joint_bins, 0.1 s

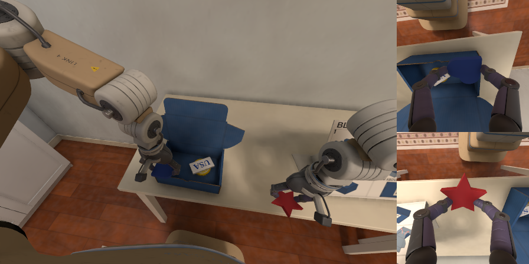R joints 112 28 -115 132 -67 -1 101, 312 -196 923, 7 0 -100, 0 100 0, 39, tips 0 -28 146, 0 28 146. L joints 110 23 -111 130 -70 1 105, 311 196 922, 7 0 -100, 0 100 0, 61, tips 0 41 146, 0 -37 146. Torso joints 503. Base. Camera 107 33 1375, 65 14 -74, 22 -97 1

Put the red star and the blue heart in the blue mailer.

128 127 128 127 128 129 128 49 128 128 128 128 128 128 128 129 128 128 128 128 126 94 128 128 128 128 128 128 128 127 143 130
